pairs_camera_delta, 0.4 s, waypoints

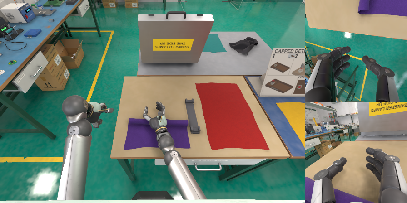R -1 37 821, -28 -70 66, 96 -21 18, 49, tips 0 -34 145, 23 33 147, 0 33 147, -23 33 146. L -259 71 704, 0 23 97, 0 97 -23, 30, tips 0 25 145, 23 -23 146, 0 -23 147, -23 -23 146. Base. Head 0 52. Camera 1523, 0 -62 -78

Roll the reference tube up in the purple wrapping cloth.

R: position x=+0 y=+7 z=-3 rotation rx=+0.6 ry=+0.0 rz=-0.5 grip=+1 thumb thumb_x=+0 thumb_y=-1 thumb_z=+0 index index_x=+0 index_y=+0 index_z=+0 middle middle_x=+0 middle_y=+0 middle_z=+0 ring ring_x=+0 ring_y=-1 ring_z=+1 | L: position x=+0 y=+0 z=+0 grip=-1 thumb thumb_x=+0 thumb_y=+0 thumb_z=+0 index index_x=+0 index_y=+1 index_z=+0 middle middle_x=+0 middle_y=+0 middle_z=+0 ring ring_x=+0 ring_y=+1 ring_z=+0 | base forward=+0 left=+0 turn_left=+0.0
